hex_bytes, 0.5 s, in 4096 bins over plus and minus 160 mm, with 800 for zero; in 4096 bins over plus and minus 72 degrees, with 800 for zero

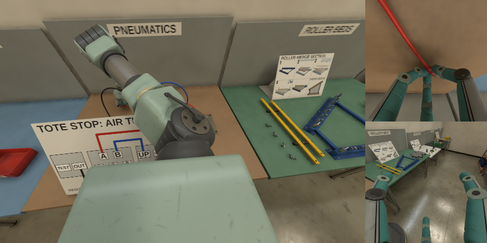R 327 131 -413, 79 35 50, 36 40 -84, 142, tips 0 -82 147, 71 41 147, -71 41 147. L -402 541 628, -36 92 17, -36 3 -93, 5, tips 0 22 145, 4 -1 146, -6 -1 147. Base. Head 85 49. Camera 570, 0 76 65, 100 0 0

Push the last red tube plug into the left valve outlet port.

8018107FD8008008000008008008008008008008008008009048C03707189DEA29DF680080D80880A7F08187FD7F5812800800800800800
